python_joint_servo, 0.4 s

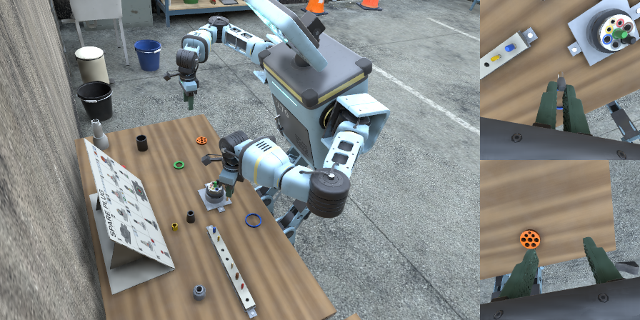R joints 128 72 -106 122 -87 86 -130, 407 -346 166, 0 0 -100, -1 -100 0, 58. L joints 117 44 -98 117 90 -84 28, 436 184 142, 0 1 -100, -69 -72 -1, 9. Torso joints 435. Base. Camera 777 828 954, -37 -64 -67, -90 42 8
right.servo_j([2.231, 1.250, -1.846, 2.125, -1.523, 1.504, -2.267])
right.gripper.move(0.058)
left.servo_j([2.049, 0.775, -1.717, 2.037, 1.566, -1.467, 0.494])
left.gripper.move(0.009)
torso.move(0.435)
base.move(0.000, 0.000, 0.000)

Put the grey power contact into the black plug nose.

right.servo_j([2.233, 1.250, -1.845, 2.127, -1.522, 1.505, -2.265])
left.servo_j([2.042, 0.542, -1.697, 1.978, 1.578, -1.464, 0.666])
left.gripper.move(0.007)
